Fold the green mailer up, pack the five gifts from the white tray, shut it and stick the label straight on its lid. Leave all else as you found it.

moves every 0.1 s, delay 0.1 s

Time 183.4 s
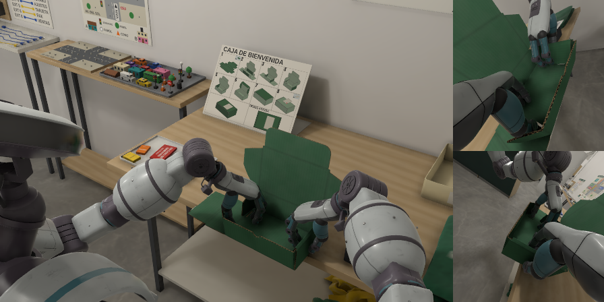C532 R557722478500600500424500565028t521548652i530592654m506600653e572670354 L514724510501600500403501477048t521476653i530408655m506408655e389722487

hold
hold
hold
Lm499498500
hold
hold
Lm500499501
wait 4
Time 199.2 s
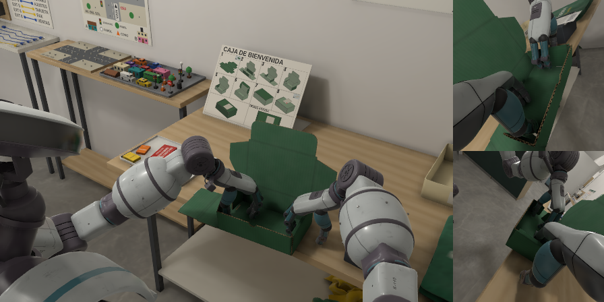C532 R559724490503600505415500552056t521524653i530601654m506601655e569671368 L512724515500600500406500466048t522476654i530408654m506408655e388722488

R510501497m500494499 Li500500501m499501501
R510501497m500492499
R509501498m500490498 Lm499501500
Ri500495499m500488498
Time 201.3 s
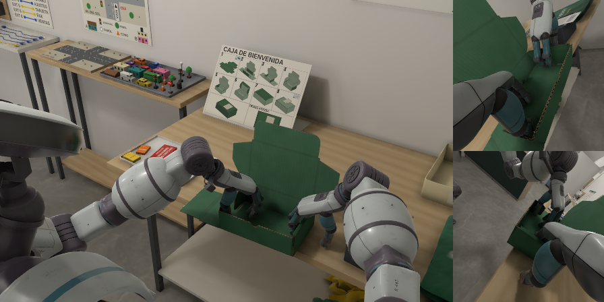C532 R561725489502600505414499551053t521524653i530598654m505597655e568672368 L512724515501600499406500466043t522472653i530410654m506407655e388722488

R506515501i500500501 Lt494509501
R504515502i500501501 Li500500501
R501515503i500502501 Lt493510501
R500515503i500504501m500484495 Lt493511501i500499500
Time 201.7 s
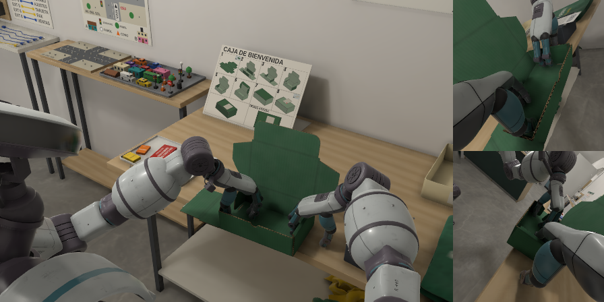C532 R560725490501600506414498551050t521524653i530595654m506594654e569672368 L512724515501600499406501466042t522472653i530411655m505409654e388722488

R500515503i500506502 Lm501500500
Ri500509502m500488496 Lt493511501i501497500m501499500
Ri500512502 Lt493512501
Ri500514502m500491497 Lt493513501i501497500
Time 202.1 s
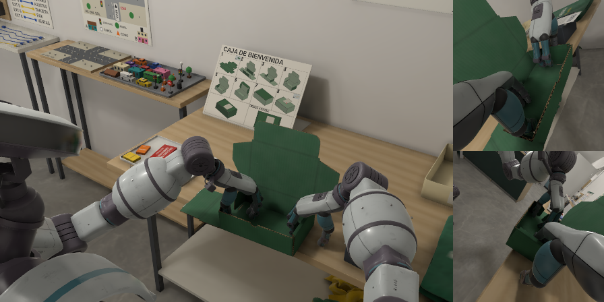C532 R560725490501600506414498552047t521524653i530593654m506591654e568672369 L512724515500600499406500465043t522472653i530410654m506409654e389722488

Ri500516501m500492497 Li500496500m500499500
Ri500518501m500493497 L499508502t493514500
Ri500519501m500493498 L500495502t493515501
Ri500520501m500493498 L504477501t495515500i500496500m500497500
Ri499521501m500494498 L508458499t499507500
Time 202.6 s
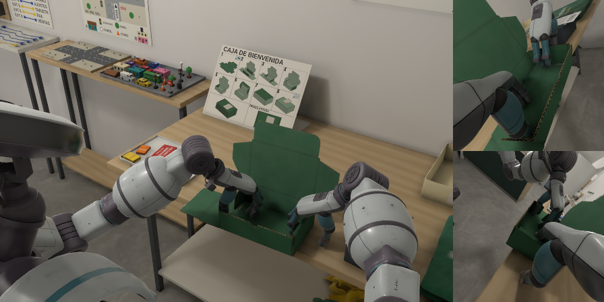C532 R560725490501600505414498551048t521524653i530594654m506593654e569672368 L512720515500600499406500466059t515486654i530406654m506408654e390720489

Ri499523501m500495498 L510452495501499499500t503500500m500497500
Ri499524500 L511456492502498498500t506498500i500498500m500497500
Ri499524500m501495499 L512467485504495495500t506493500i500501500m500499500
Ri499524499 L512478477506490491500t503498500i500499500m500498500
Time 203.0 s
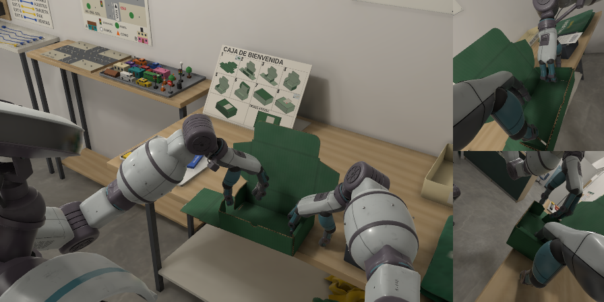C532 R560725490500600506414498551053t521524653i529601655m506595654e569672368 L517700510506600504408507461061t521485653i530404654m506404654e398715492

Ri500522499m500494499 L513491468509486487500t501495500
L513501461512483484500t501498500i500498500m500498500
Ri501514499m499495499 L513507457513481483500
Ri501509499 L514508455513480482500
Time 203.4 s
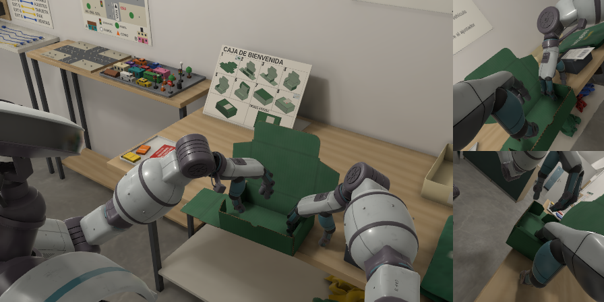C532 R560725490500600506414497551058t521524653i529611655m506595654e569672368 L521699496523595521423531445060t521482653i530403654m506402654e399726481

Ri501507500 L515508455514480482500i500499500m500499500e504525467
Ri502505500m499496499 L515509455514480481500e506518473
Ri502503500 L516509460513482483500t500501500i500499500m500499500e512518469
Ri502501500 L518512465512484485500e518519463
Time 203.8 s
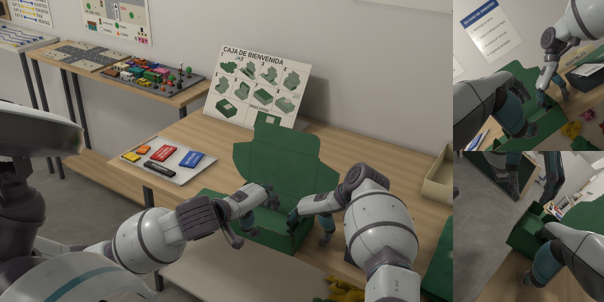C532 R560725490500600506414497552058t521524653i529610655m506594654e569672368 L528701477538579548456561435061t522483653i530402654m506401654e402736467

Ri502500500m500497500 L521514476509488489500e517513470
Ri501498501 L523519489505493494500e514507481
Ri501496501m500498500 L525520502503497498500e511501491
Ri501495501 L525522508e509499496
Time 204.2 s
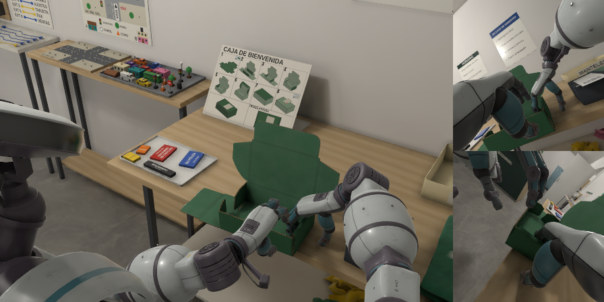C532 R560725491500600506415497552057t521524653i530609655m506595654e569672368 L536707473540572557467569436062t522483653i530402654m506401654e408739458

Ri501494501 L519517508500500500500e506499499
Ri501493500m500499500 L510509504
Ri501492500 L503503502
Ri501491500
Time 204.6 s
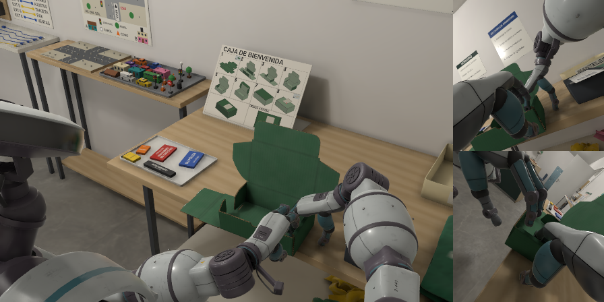C532 R560725491500600506415497552057t521524653i530608654m506595654e569672368 L541710474540572557468570436062t522483653i530402654m506401654e410739457

Ri501490500m500499500
Ri501489500m501500500
Ri500489500m500501500
Ri500488500 L503503501
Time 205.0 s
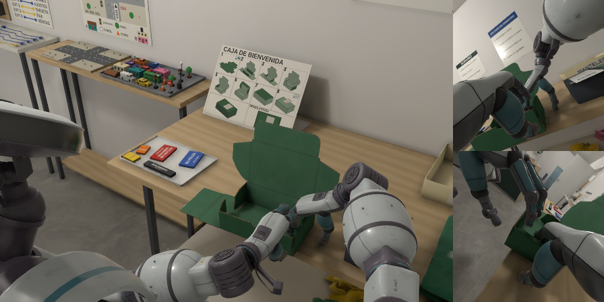C532 R560725491500600506415497552057t521524653i530607654m506596654e569672368 L541710475540572557468569436062t522483653i530402654m506401654e409739457

Ri500487500
Ri500486500
Rt501501500i500485500
Ri500484500m500499500
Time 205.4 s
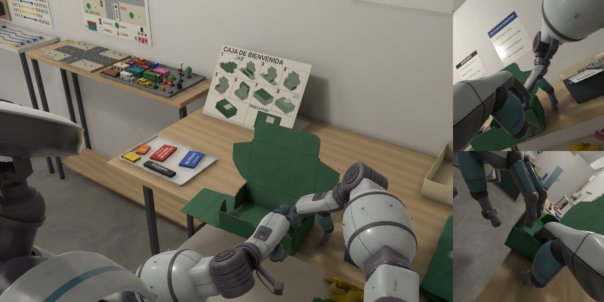C532 R559725491500600507415497552057t521524653i530606654m506597654e568672368 L541711474540572557468569436062t522483653i530402654m506401654e410739457

Ri500483500
Ri500483500
Rt500501500i500483500
Ri500482499
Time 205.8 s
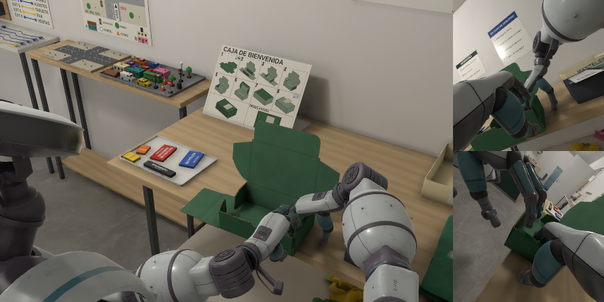C532 R559725491500600507415496552055t522525653i530604655m506597654e568672368 L541711475540572557468569436062t522483653i530402654m506401654e410739457

Rt499500500i500482499
Ri500481499
hold
Rm500498500
Ri500483498
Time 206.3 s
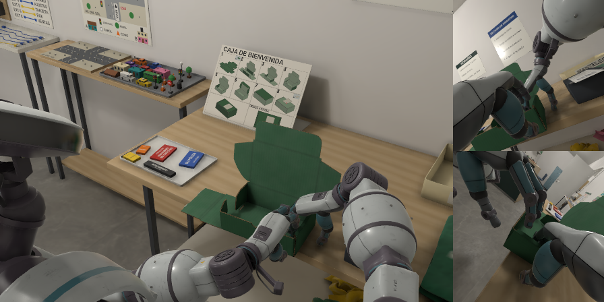C532 R559725491500600507415496552052t521525653i530598655m506596654e568672368 L541711474540572557468569436062t522483653i530402654m506401654e410739457

Ri500487498
Ri500491499m500500501
Ri500495500m500501500
Ri500498501m500499500
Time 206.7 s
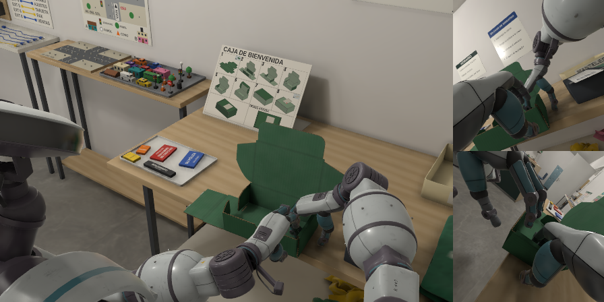C532 R560725491501600506415497552048t521525653i530590653m506595655e569672368 L541711474540572557467569436062t522483653i530402654m506401654e410739457

Ri500501501
Ri500503502
R502514499i500499501m500499500
R500510501496500494500t501501500i500501501
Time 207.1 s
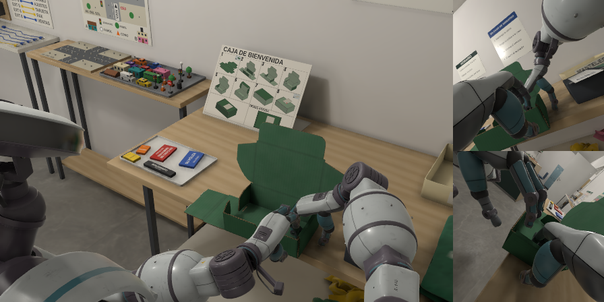C532 R560725491501600506415498552047t521525653i529591654m506594655e569672368 L541711474540572557467569436062t522483653i530402654m506401654e410739457

R497506503494501490500t501505499i500499500m500498499
R495502504494501488500t501508499i501498500
R494498504494501489500t501508499i500498501m500498500
R495496504494501489500t500509499i500497500m500497500
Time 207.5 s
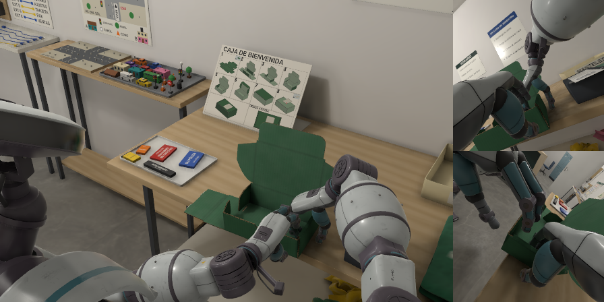C532 R558724492514599497416514553037t522532652i530588654m506592654e569668372 L541711475540572557467569436062t522483653i530402654m506401654e410739457

R494494504495500490500t500508499i500497500
R494496504495500491500t500503499i500498499
R495499503495501492500t500503500i500496500m500496500
R496502502495501492500t500503500i500496500e498490511
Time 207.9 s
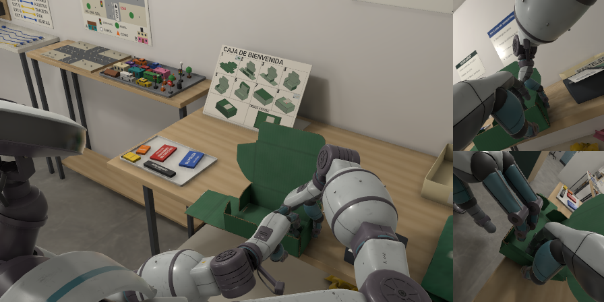C532 R557723493527596489419528552031t522536652i530585654m506588654e568664377 L541711475540572557467569436062t522483653i530402654m506401654e410739457

R496502502496500492500t500505499i500496500m500496500
R497501502t500508498i500495499m500496499
R498501501499500498500t501510497i500494499m500496499
Rt501510498i500494499
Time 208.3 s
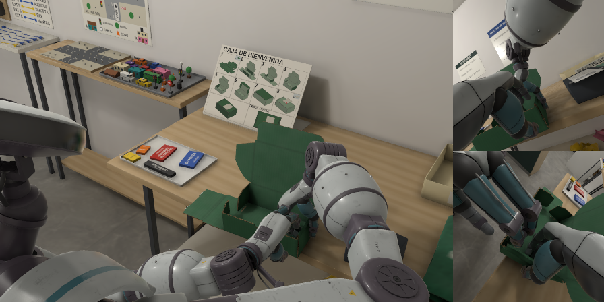C532 R556723493532594486421534551025t522538652i530583654m506584653e568662380 L541711475540572557467569436062t522483653i530402654m506401654e410739457

Rt501509498i500494499m500497500
Rt500509498i500493499
Rt500509497i500492498m500496499
Rt500510498i500491498m500496499
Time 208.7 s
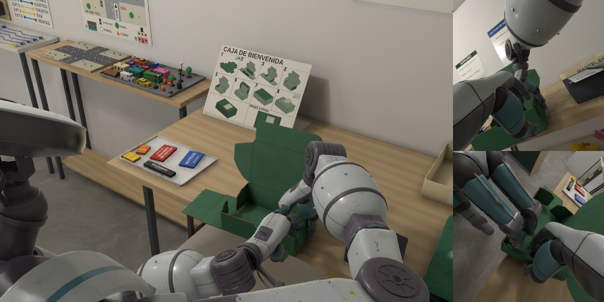C532 R556723493532594486421534551018t522543651i530581654m506582653e568661380 L541711475540572557467569436062t522483653i530402654m506401654e410739457

Rt501510498i500491498m500496499
Rt501511497i500491498m500496499
R500501500t501512496i499490497m500495499
Rt501513496i499489497m500495499
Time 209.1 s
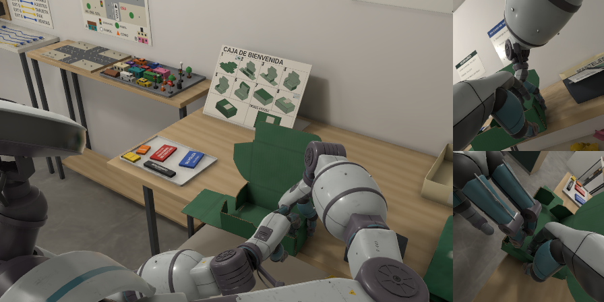C532 R556723493532594486421534551014t522545651i530579654m506580653e568661380 L541711475540572557467569436062t522483653i530402654m506401654e410739457

Rt501513496i499488497m500495499
Rt502514496m500495499
Rt502514495i500488496m500494498
Rt502515495i500487496
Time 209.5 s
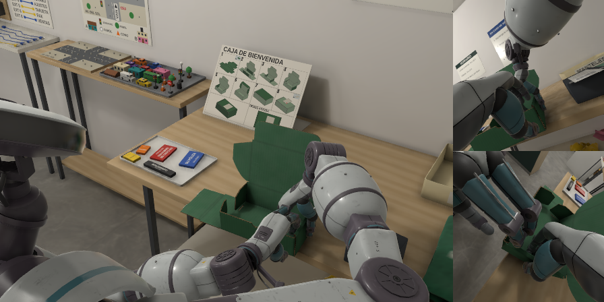C532 R556723493532594486421534551009t522547651i529577654m506578653e568662380 L541711475540572557467569436062t522483653i530402654m506401654e410739457

Rt502516495i500486496m501493498
hold
Rt502516495i500486495
Ri500486495m500493497
Rt502517494i500485495 L500504502
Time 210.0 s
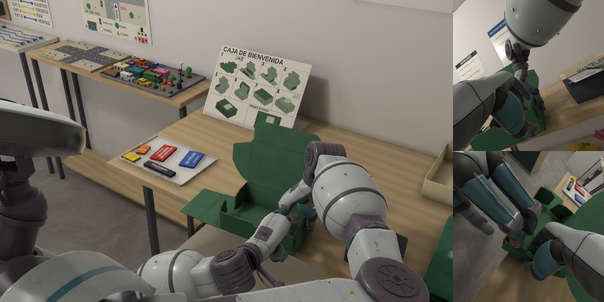C532 R556723493532594486421534551007t522548651i530575654m506576653e568662380 L541711475540572557467569436062t522483653i530402654m506401654e410739457

L500508504500501500500
R500501500 L500510503
R500502500 L500509501
L500509500
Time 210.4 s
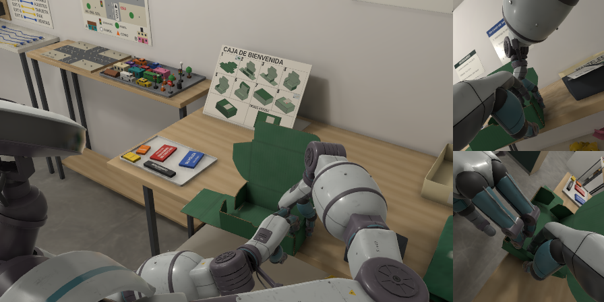C532 R556723493532594486421534551007t522548651i530575654m506576653e568662380 L541715476540572557467569436062t522483653i530401654m506401654e408739457

L500509500
L501508500
hold
hold
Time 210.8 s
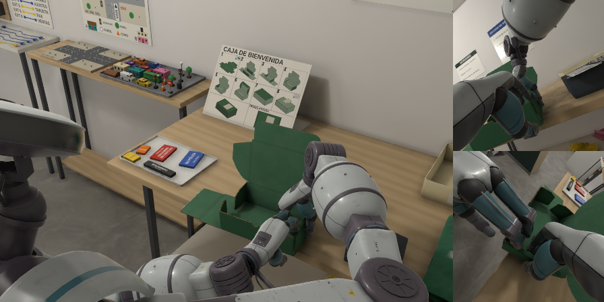C532 R556723493532594486421534551007t522548651i530575654m506576653e568662380 L541716476541571558468570437064t522483653i530397654m506401654e407740457

L501505501i500505501
Li500506501
Li500507501
Li500508500
L501508501
L501512500i500508500e498500501
L501514500i500509500
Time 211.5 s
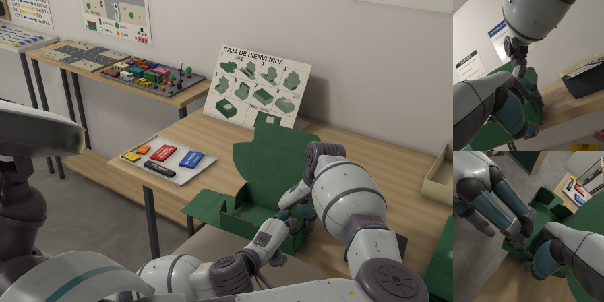C532 R556723493532594486421534551007t522548651i530575654m506576653e568662380 L541716475541570558468571437064t522483653i529397655m506401654e406740457

L501515500i501511500
R501502500 L501514501i501514500
Li501516499
Li501519499
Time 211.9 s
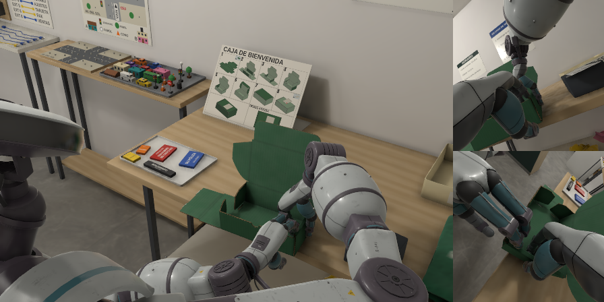C532 R556723493532594487421534551007t522548651i530575654m506576653e568662380 L540717475542569558469572437066t522483653i529392655m506401654e405740457

Li501521499
Li501522499
L503512501i501523498
Rt502516495 Li500525498
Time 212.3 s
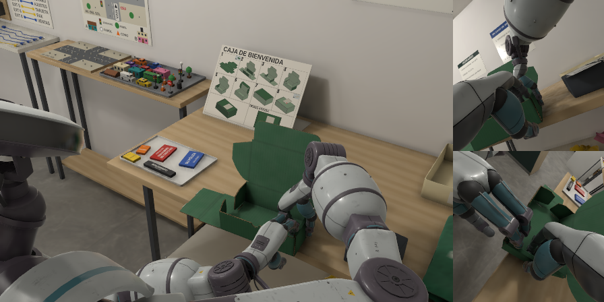C532 R556723493532594487421534551007t522548651i530575654m506576653e568662380 L541717475542569559469572438066t522483653i530393655m506401654e405741457

Rt502514495i499487495m500494498 Li500526498
R501501500t502511497i499490497m500495499 Li500527497
R501500500t501504499i500496499m500498500 Li500529497
R501499500t500500499i501500500m501500500 L502511501i500530496
R501498501t500500499i501500500m500501500 L502504500i500530496
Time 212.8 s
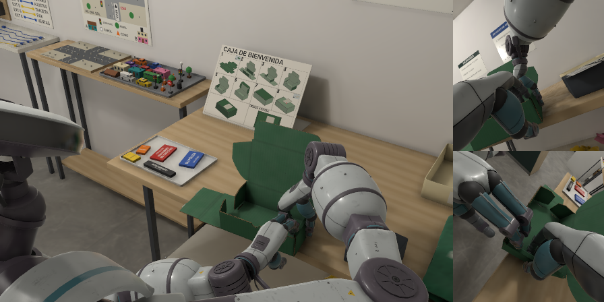C532 R556723493532594487421534551008t522547652i530575654m506576654e568662380 L541717475543569559470572438066t522483653i530395655m506401654e405740457

Rt500500499i500501499m500501499 L501495500i500531496
R502500501i500501500m500502500 L501489499e509496503
Rt500499500i500503500m500503500 L500486498i500521496e510495504
Rt500492501i500507501m500508501 L501490498i500511497e507496502
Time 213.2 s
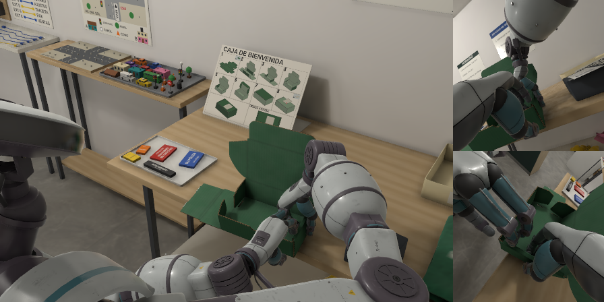C532 R556722493532594486421534551012t522545651i530577654m506577653e568661380 L541713475541570558468571437054t522483653i530418653m506401654e408739457

Rt499488501i500507500m500508500 Li500499500
R499499500t499487502i499506500m500505501 L500498500i500484503
Ri499504500m500501501 Li500479504
Rt500497501m500498501 Li500482503
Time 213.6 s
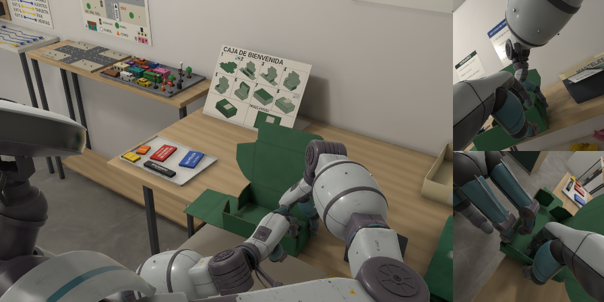C532 R556722493532594486421534551032t521532653i530585654m506585654e568661380 L541711474540572557467569436055t522483653i530415653m506401654e409739458

Rt501505500i500499500m500500499 Li500490501
R500500499t501509498i500496499m500500499 L499499500
Rt501509498i500495499m500500499 L498498499
R499500499i500495499m500497499
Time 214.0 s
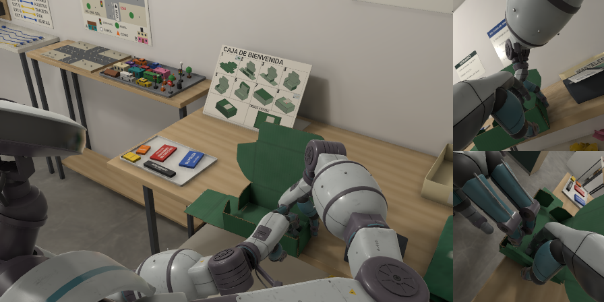C532 R556722493532594486421534551029t521535653i529585654m506585654e568661380 L540710474540572557467569436062t522483653i530402655m506401654e409739458

Rt500505499i500495499m500498500
Rt500505499i500495499
Rt500506499i500495499
Rt500504499
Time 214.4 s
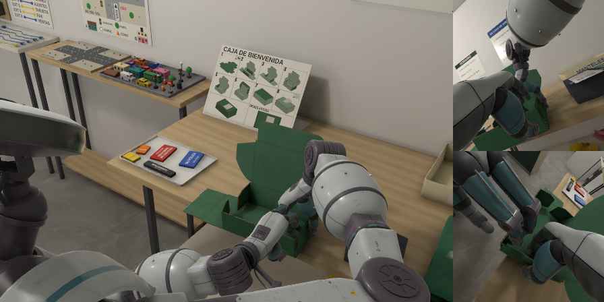C532 R556722493532594486421534551024t522538652i529583654m506583654e568661380 L540710474540572557467569436062t522483653i530401655m506401654e409739458

Rt500502500i500497500
Rt500501500i500499500
R500500500502500503500
R501502500505500508500t500501500i500500499
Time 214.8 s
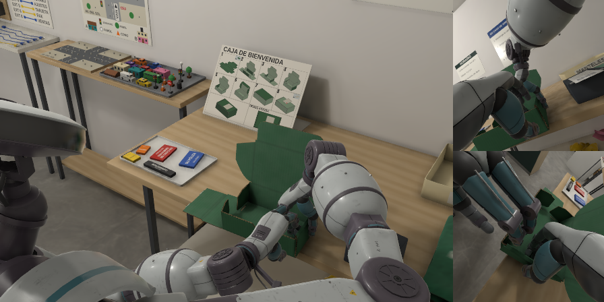C532 R556722493532594487421534551024t522539652i529582654m506583654e568662379 L540710474540572557467569436062t522483653i530401655m506401654e409739458

R502504500507500512500t500501500m500499500
R502506501508500514500
R502507501508500514500 L503502501
R502510501508499514500t500501499 L508504504500501500500
